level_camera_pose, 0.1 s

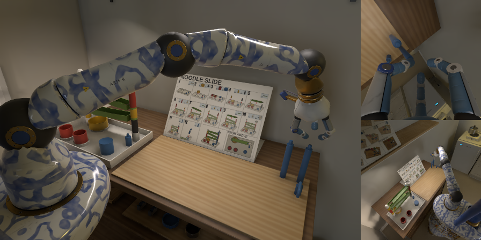R 408 354 628, 40 88 24, 91 -40 -6, 31, tips 0 -24 146, 20 12 146, -21 12 146. Base. Camera 554, 0 44 90, 100 0 0
R602588407540588524591460494031t500500500i500500500m500500500 B500500500

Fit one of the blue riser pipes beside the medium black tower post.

R602591407541588524591459494031t500501500i501501501
